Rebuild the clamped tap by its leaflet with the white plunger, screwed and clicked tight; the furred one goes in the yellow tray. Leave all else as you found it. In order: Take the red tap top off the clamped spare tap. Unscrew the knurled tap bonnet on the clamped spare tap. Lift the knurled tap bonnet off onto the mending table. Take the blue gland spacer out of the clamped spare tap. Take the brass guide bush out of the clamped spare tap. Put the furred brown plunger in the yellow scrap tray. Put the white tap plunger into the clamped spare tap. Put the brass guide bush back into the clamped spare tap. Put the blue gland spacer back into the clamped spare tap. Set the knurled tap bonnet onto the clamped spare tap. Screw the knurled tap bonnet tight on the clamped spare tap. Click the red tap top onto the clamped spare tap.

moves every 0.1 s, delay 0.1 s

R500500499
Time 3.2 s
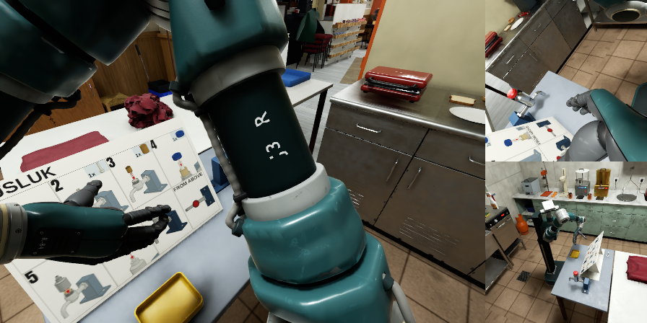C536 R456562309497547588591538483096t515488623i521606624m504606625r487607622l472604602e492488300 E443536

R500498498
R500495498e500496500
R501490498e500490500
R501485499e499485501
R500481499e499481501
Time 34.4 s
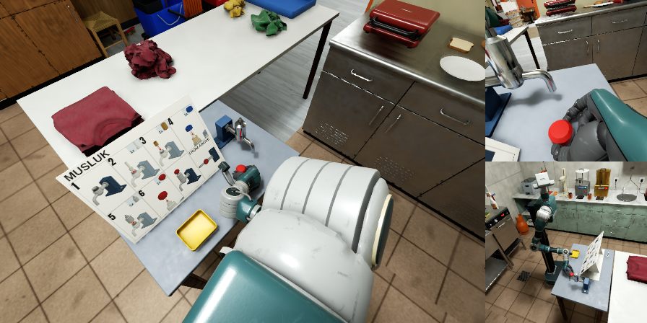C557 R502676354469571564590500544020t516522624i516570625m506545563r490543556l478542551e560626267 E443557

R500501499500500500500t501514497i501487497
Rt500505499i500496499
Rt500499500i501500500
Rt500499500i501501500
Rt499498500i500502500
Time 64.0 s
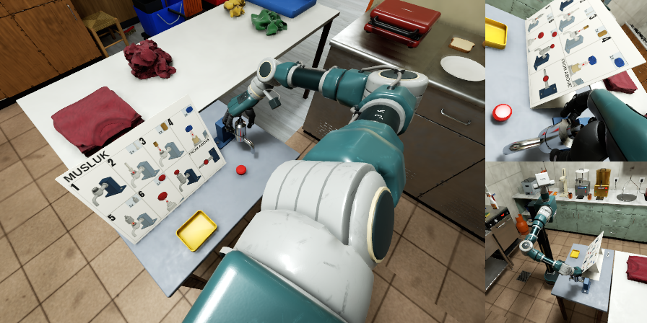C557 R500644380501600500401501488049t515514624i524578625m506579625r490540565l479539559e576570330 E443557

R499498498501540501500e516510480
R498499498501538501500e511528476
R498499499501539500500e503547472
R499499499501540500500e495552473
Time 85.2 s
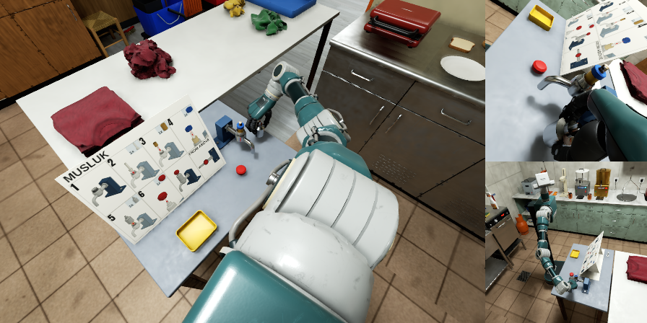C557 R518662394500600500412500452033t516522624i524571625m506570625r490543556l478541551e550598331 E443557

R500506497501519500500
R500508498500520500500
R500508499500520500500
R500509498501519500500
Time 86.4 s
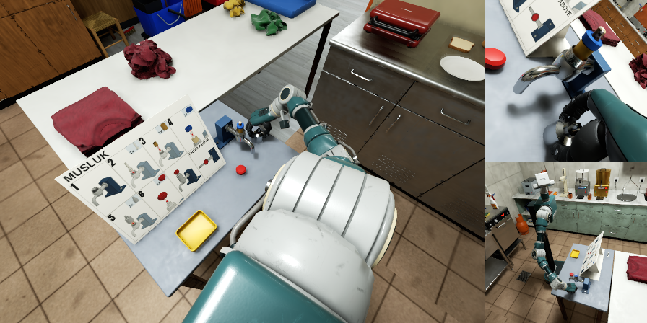C557 R518671394500600500401500513033t516522624i524571625m506570625r490543556l478541551e558610315 E443557

Rt501513497i499493499m500494498
Rt500505499i500498499m500498499
Rt500499500i500501500m500501500
R500500498t500499500i500501500m500501500
Rt500498500i500502500m500502500
Rt500498500i500502500m500502500
Rt500495500i500506500m500506500r500499501l500499501
Rt499492500i499509500m500510500r500499502l500499504
Ri499507500r500498506l500499503
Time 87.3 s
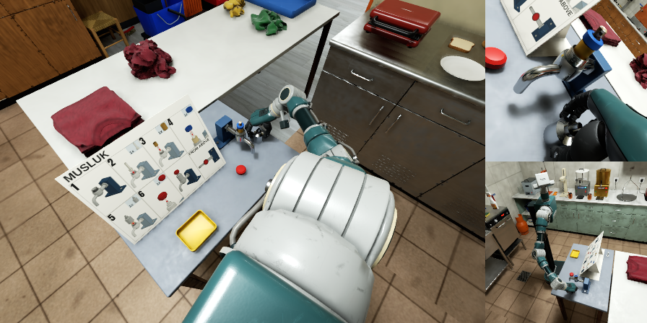C557 R518672394500600500401500513047t516516625i524578625m506577625r490542557l478541552e558610315 E443557

Rr500499504l501499506
Ri500501500m500501500r500498506l501499504
Rr500499505l501499504
R500498499500501500500
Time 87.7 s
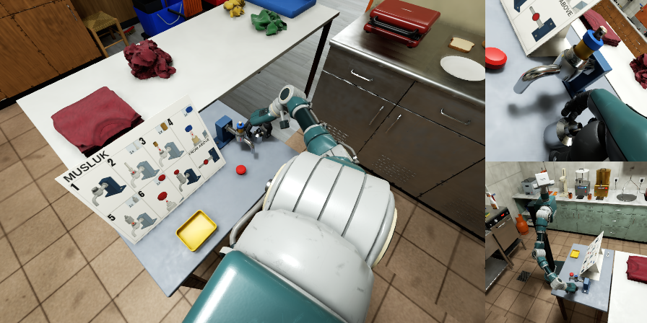C557 R518672394500600500401500513055t515512624i523582625m506582625r490540563l479539558e558610315 E443557

R499492499500503500500
R499484499500506500500r500500501l500500501
R500477498500512500500
R500472498501516500500
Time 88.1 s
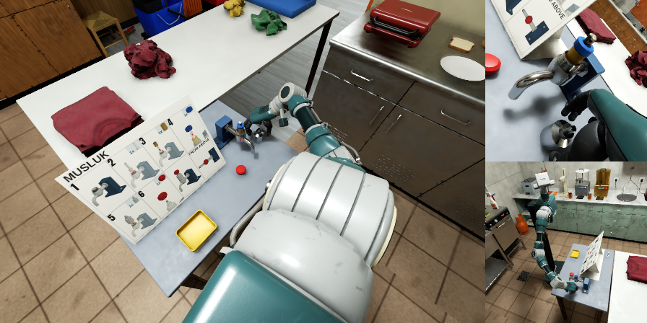C557 R518666394500600500403500523055t515511624i523582625m506582625r490540566l479539560e561610312 E443557

R500470498501518500500
R500472498500520500500
R499483499500527500500
R499493499500535501500
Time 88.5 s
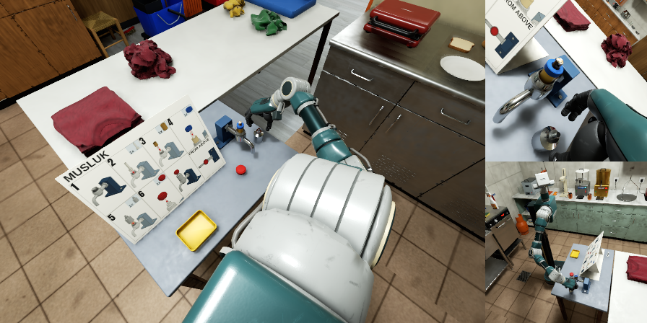C557 R518655394501600500415501552055t515511624i523582625m506582625r490540566l479539560e565612306 E443557

R499499498501539501500e489520477
R499499499501539500500
R499499499501539500500
R499499499500537501500
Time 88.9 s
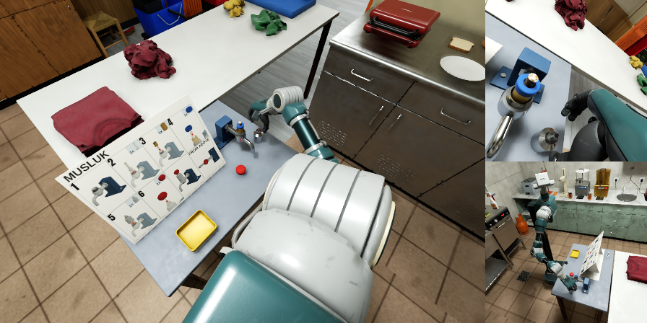C557 R518655394500600501456500590055t515511624i524582625m506582625r490540566l479539560e559621297 E443557

R499495495500528504500
R498490490501518508500
R498488487502514510500
R498487486503513511500
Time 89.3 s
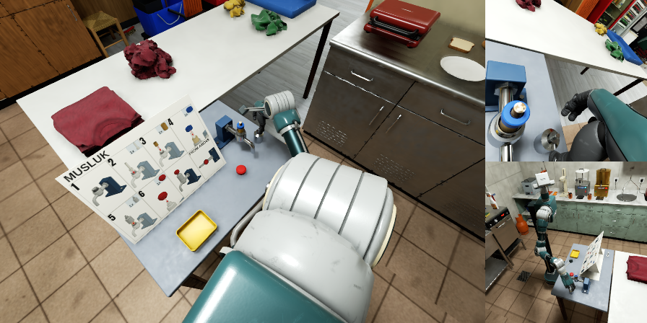C557 R517652391492600502485497599055t515511624i524582625m506582625r490540566l479539560e553625292 E443557

R498486486503513512500
R498486485502514512500
R498487485502514512500
R497487486502514512500e488506481
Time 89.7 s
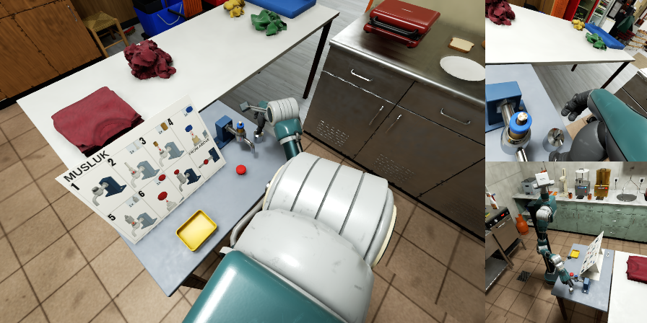C557 R516647386476597509507493599055t515511624i524582625m506582625r490540566l479539560e547630283 E443557

R497487486502513511500e496503482
R498487486502513511500e501502483
R498487485503514512500e502502482
R497487485503514512500e501501482
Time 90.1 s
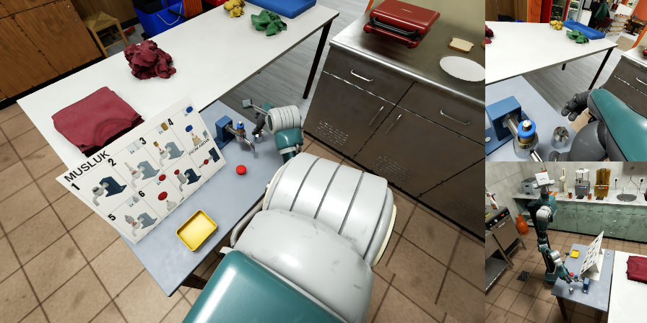C557 R514640380461590520531492595055t515511624i524582625m506582625r490540566l479539560e544632272 E443557

R497488485502514512500e499501482
R496488486502513512500e499500484
R496489487502512511500e501500486
R497490489502510509500e502499488
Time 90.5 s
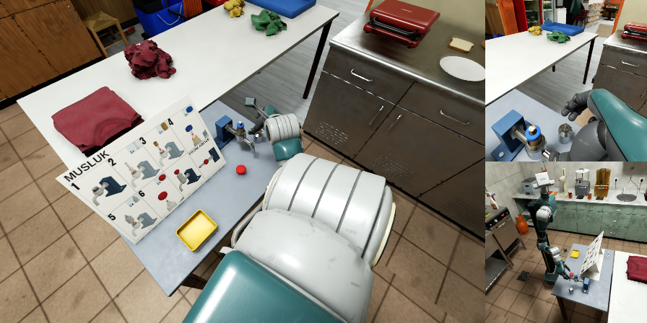C557 R513635375451581531550496586055t515511624i524582625m506582625r490540566l479539560e544632265 E443557

R498492491502508507500e501499490
R498494492501506506500e500499493
R499496495500504503500e500500497
hold
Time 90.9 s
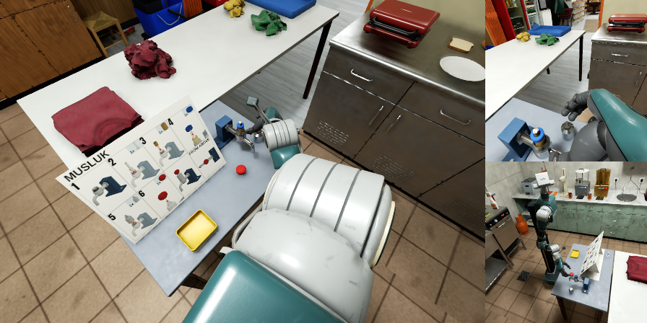C557 R512632373448577538558500581055t515511624i524582625m506582625r490540566l479539560e544632261 E443557

R499500499500500500500
R499500499
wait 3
R499500500
hold
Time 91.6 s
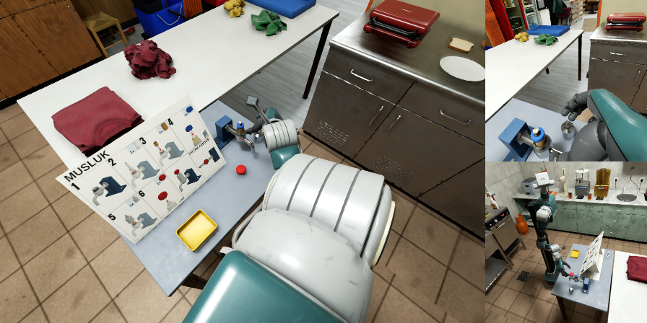C557 R512632373448577538558500581055t515511624i524582625m506582625r490540566l479539560e544632261 E443557

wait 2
Ri500501500m500499500
Rt500495501i498507501m499490497
Rt500486501i495515501m499471480
Rt500480499i494517500m500465461
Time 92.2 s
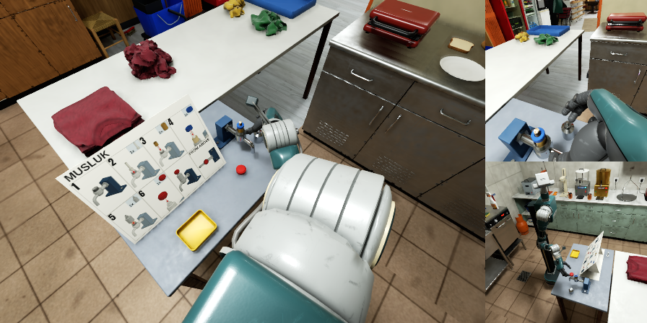C557 R512632373448577538558500581057t515508625i522586626m506575623r490540566l479539560e544632262 E443557

Rt500482497i494516497m501475456
hold
Rt500495499
Rm500500496
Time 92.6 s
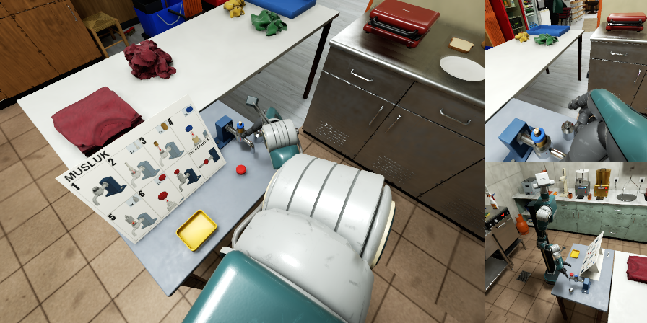C557 R512632373448577538558500581070t515488623i516603625m506544576r490540566l479539560e544632262 E443557

Rm500500498
hold
hold
R492508504t500510502i499495501e504499504
R485517509t500515502i499489501e508499509
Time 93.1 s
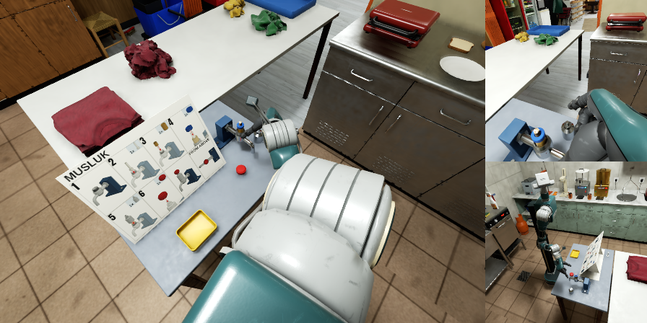C557 R511634373448577538558500581068t515490623i515601625m506544574r490540566l479539560e544632262 E443557

R481520512t500515501i499489500e511498514
R480519513t500510500i500494499e513497518
R482514512t500509499i500493499e513496520
R485508509t500511500i500489500e511496518
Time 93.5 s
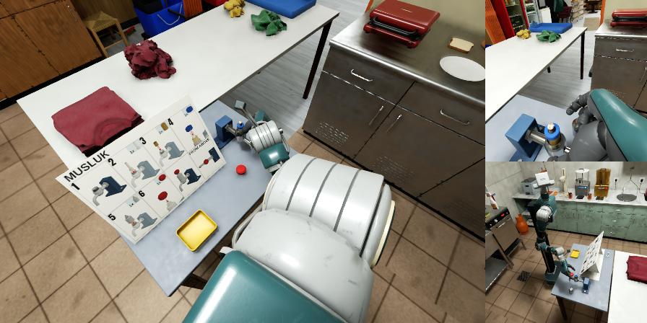C557 R503641379448577538559500581045t515506625i515589625m506544574r490540566l479539560e549631269 E443557

R491503505t500511500i500488500e506497511
Rt500502500i500498500e502499504
Rt501507499i501494499m500500498r500500499l500500499
Rt500501500i500497500m499500500r500500501l501500500
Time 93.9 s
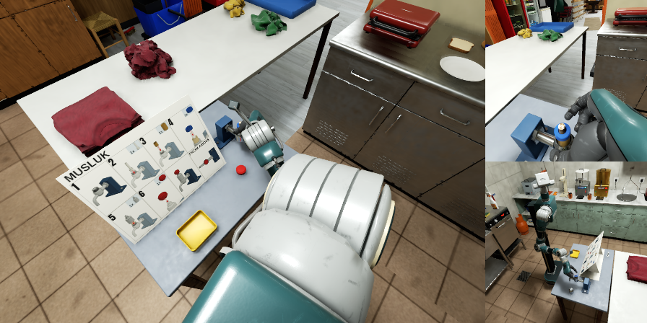C557 R501642381448577538559500581032t515515624i515580625m506544574r490540566l479539560e550630272 E443557

Rt500503500
Rt500503500i500496500m500499500r499500500l500500499
Rt500501500i500498500m500500501l499500500
Rt500504500i500495500l499500500
Rt500504500i500496500l500500501
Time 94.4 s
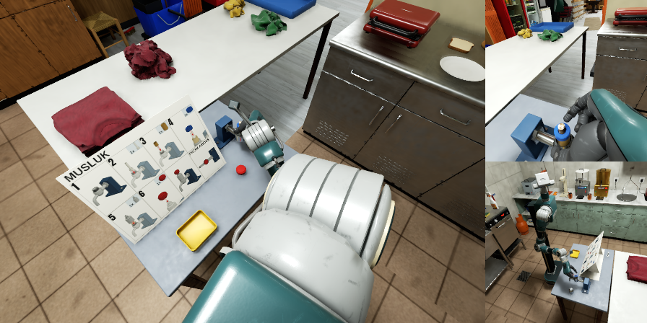C557 R501642381448577538559500581025t515519624i515574625m506543574r489540566l478539559e550630272 E443557

Rt500504500i500495500r501500501l501500500
Rt500504500i500495500
Rt500504500i500495500
Rt500504500i500495500
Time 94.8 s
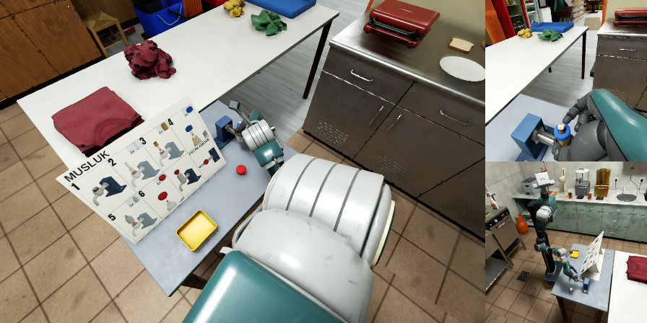C557 R501642380448577538559500581017t515524624i515569626m506543575r490540566l479539559e550630272 E443557

Rt500504500i500495500
Rt500504500i500495500
Rt500504500i500499500
Rt500503499i500496499m500500499r500500499
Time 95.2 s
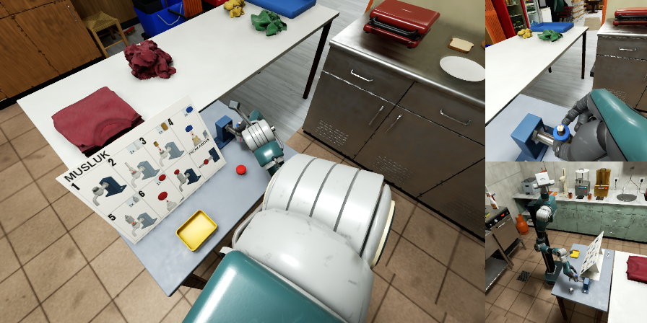C557 R501642381448577538559500581013t515527625i515566626m506544575r490540566l479539559e550630272 E443557

Rt500507498i501491497m500500497r500500498l500500498
Rt500510497i501487496r500500497
R500498499m500500497r500500497l501500497
R500489498t501511497m500500497r500500497e509497507
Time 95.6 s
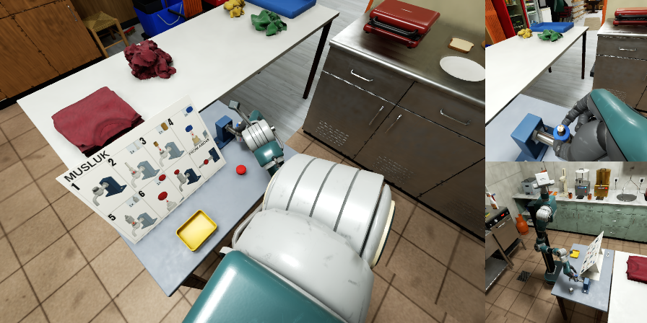C557 R501642380448577538559500581011t515528624i515564625m506544572r491540564l479539558e550630271 E443557

R500479498i502489497m500500497r500500497l501501497e511496512
R501470499m500500497r500500497e508496515
R504466499500501500500e504497515
R515478496500506500500m500500497r499500497l500500498e503499502
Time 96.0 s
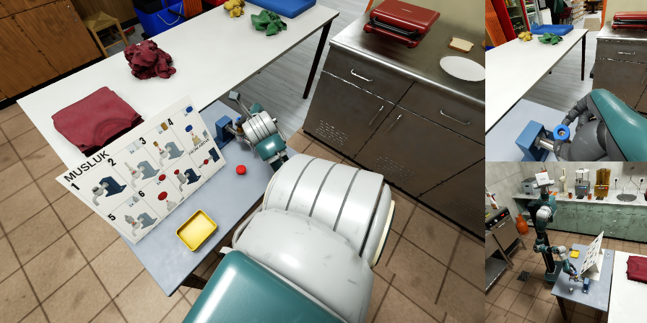C557 R501633380448577538559500581011t515528624i516564625m506544568r491540560l479540555e553629275 E443557

R528497493500510500500e506499487
R535518491500512500500m500500497r500501497l500500498e513497477
R535533492500513500500e523491477
R532541493500512500500m500500497l500501499e528487480
